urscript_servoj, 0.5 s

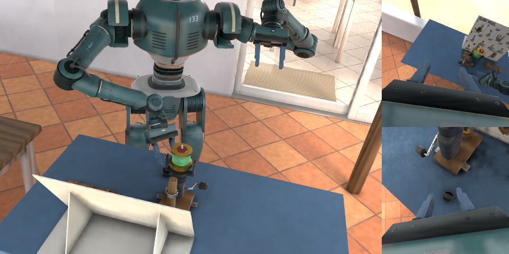R joints 74 33 -113 117 -154 62 85, 424 -56 73, 52 22 -83, 39 -92 0, 52. L joints 59 71 -17 137 -98 94 41, 399 267 435, 69 -18 -70, -25 -97 -1, 68. Torso joints 482. Base. Camera 1524 -261 970, -81 20 -56, 19 98 9
servoj([1.2987, 0.5706, -1.9645, 2.0447, -2.6880, 1.0759, 1.4794]) # right
rq_move(135) # right
servoj([1.0256, 1.2322, -0.2970, 2.3927, -1.7130, 1.6452, 0.7183]) # left
rq_move(97) # left
set_torso([0.482])
set_base([0.000, 0.000, 0.0000])

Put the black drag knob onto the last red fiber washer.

servoj([1.2030, 0.5317, -2.0014, 1.9207, -2.7942, 1.0026, 1.5133]) # right
servoj([1.0265, 1.2320, -0.2969, 2.3924, -1.7124, 1.6459, 0.7182]) # left
